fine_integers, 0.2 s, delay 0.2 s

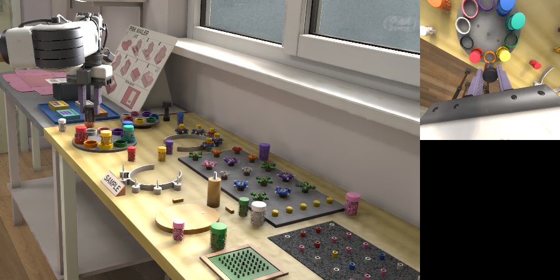R 684 -76 114, -1 0 -100, 42 -91 0, 29. Base. Camera -212 -1168 488, 76 57 -31, 62 -79 5
68404,-7647,11417,-30664,-6810,113,2908,0,0,0

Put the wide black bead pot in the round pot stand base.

71029,-620,9851,-30651,-6817,64,2411,0,1,0
